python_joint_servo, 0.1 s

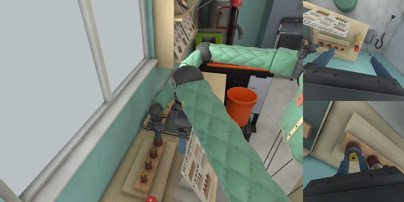R joints 89 26 -115 88 -90 65 -161, 823 -59 148, 0 0 -100, -69 73 0, 26. L joints 105 64 -83 121 106 -104 60, 619 319 583, 0 0 -100, 0 100 0, 110. Torso joints 866. Base. Camera 581 770 1058, 25 -77 -59, -96 -26 -6
right.servo_j([1.561, 0.450, -2.003, 1.543, -1.573, 1.128, -2.802])
right.gripper.move(0.026)
left.servo_j([1.827, 1.119, -1.445, 2.117, 1.850, -1.811, 1.040])
left.gripper.move(0.110)
torso.move(0.866)
base.move(0.000, 0.000, 0.000)

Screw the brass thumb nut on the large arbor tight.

right.servo_j([1.570, 0.452, -2.011, 1.549, -1.571, 1.118, -2.372])
right.gripper.move(0.000)
left.servo_j([1.829, 1.118, -1.444, 2.116, 1.852, -1.813, 1.040])
torso.move(0.864)
